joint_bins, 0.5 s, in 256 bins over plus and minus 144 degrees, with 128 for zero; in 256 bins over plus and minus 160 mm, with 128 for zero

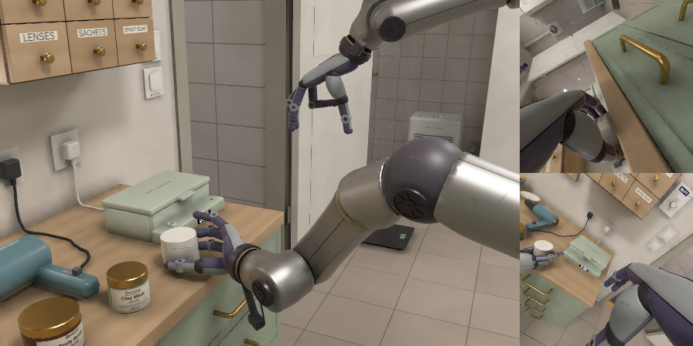R joints -7 26 86 -38 39 30, 620 -289 224, -3 1 -100, 100 -9 -3, 102, tips 17 -8 137, 28 110 138, 6 112 138, -11 31 88. L joints -15 75 75 -16 -47 -91, 799 -17 29, 98 12 -15, -13 99 -7, 59, tips 20 -20 140, 26 -95 138, 6 -96 139, -20 -137 125. Camera 339 714 465, 36 -88 -31, -93 -38 -1

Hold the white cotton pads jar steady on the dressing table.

125 142 112 122 139 145 243 128 129 128 128 128 127 128 125 128 128 128 129 127 128 130 112 127 137 106 128 128 128 128 128 128 128 128 128 128 128 128
